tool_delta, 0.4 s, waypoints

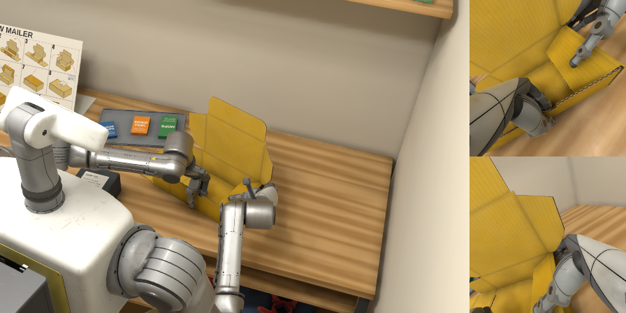R 109 1243 1240, -52 56 65, 82 13 55, 104, tips 9 -7 133, 25 114 134, 6 113 136, -11 113 132. L -50 1294 1225, -13 93 -34, -53 -35 -77, 0, tips 17 -41 132, 23 -57 132, 6 -59 131, -11 -59 130. Base. Camera 2111, 4 67 74, 100 -6 0

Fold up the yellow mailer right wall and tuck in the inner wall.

R499501502498499501498t500502501i500495501m500500500r500500500 L498500512498501499503t500499500i500497501m500495503r500499501 B500500500
